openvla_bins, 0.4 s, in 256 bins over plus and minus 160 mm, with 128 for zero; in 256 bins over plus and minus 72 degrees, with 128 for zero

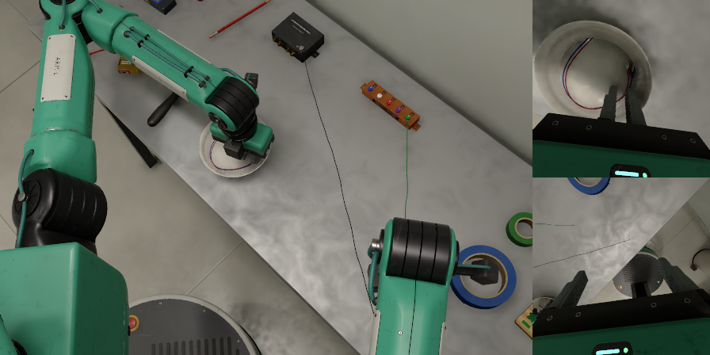R 188 164 821, 10 38 92, 8 92 -39, 110. L -35 -45 1153, 11 39 92, 90 35 -25, 14. Camera 1062, -10 -38 -92

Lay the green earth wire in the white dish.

128 128 128 128 128 128 255 127 117 104 128 128 128 32
